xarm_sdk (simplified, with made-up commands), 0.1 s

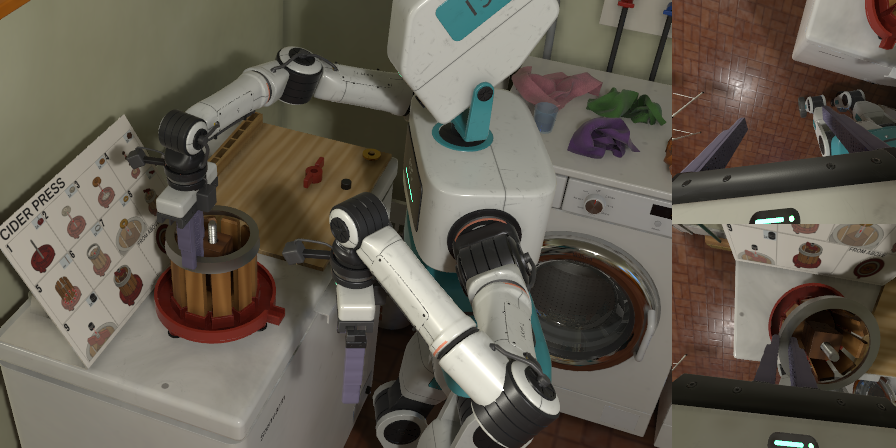R 522 43 201, -1 -2 -100, -39 -92 2, 16. L 270 340 259, 0 0 -100, 0 -100 0, 128. Base. Camera 377 1271 1243, -6 -78 -62, -100 5 5
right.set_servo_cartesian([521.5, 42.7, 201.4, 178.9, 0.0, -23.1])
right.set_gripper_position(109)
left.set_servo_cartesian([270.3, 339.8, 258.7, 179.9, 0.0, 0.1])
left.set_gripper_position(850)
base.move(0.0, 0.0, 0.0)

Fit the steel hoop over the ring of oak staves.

right.set_servo_cartesian([520.6, 42.5, 194.4, 178.3, -0.1, -23.1])
right.set_gripper_position(0)
left.set_servo_cartesian([269.9, 339.7, 258.9, 179.9, -0.1, 0.1])
